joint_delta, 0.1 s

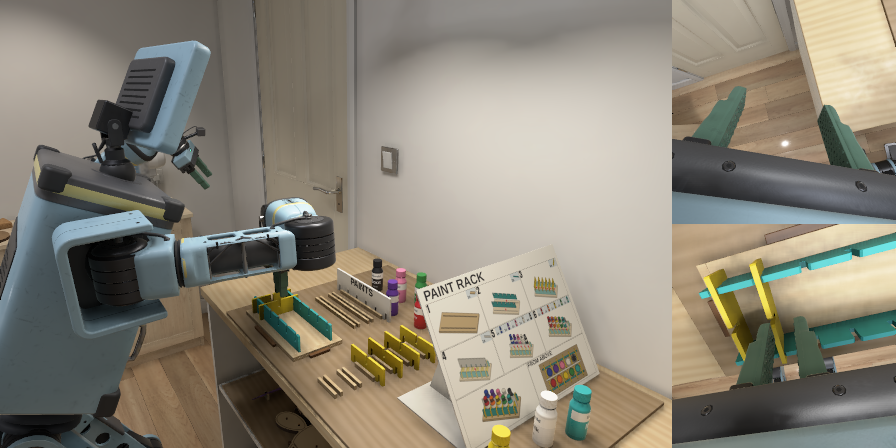R joints 116 18 -96 100 -90 84 -97, 458 -25 100, 0 0 -100, -1 -100 0, 20. L joints 115 86 -53 130 -90 93 13, 414 396 339, 57 0 -82, -41 -86 -29, 70. Torso joints 423. Base. Camera -34 -1067 651, 52 80 -30, 84 -55 -1

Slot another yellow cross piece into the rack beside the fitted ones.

R505543502519507508540500 B500500500
